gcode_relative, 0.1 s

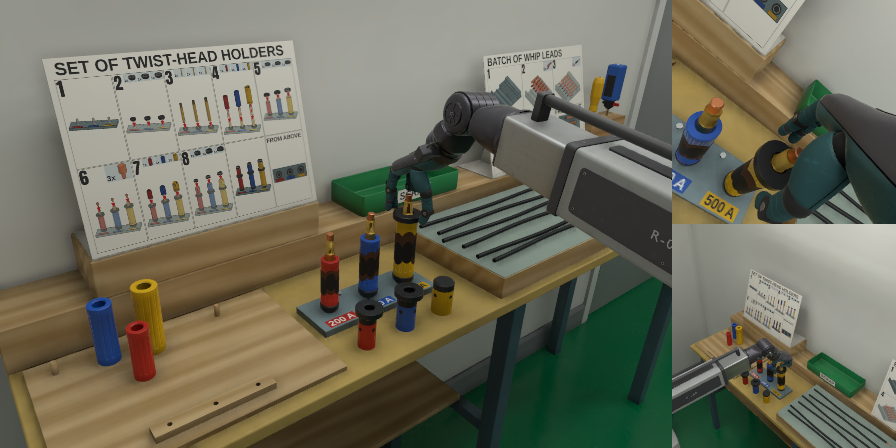R 708 -171 164, 0 0 -100, 99 -14 0, 68, tips 15 6 122, 24 89 123, 6 89 123, -9 32 78, -18 33 70. Base. Camera 146 581 572, 64 -64 -43, -71 -71 1

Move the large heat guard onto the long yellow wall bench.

G91 G1 X0.0 Y0.0 Z0.0 A0.0 B0.0 C0.0 S68.1
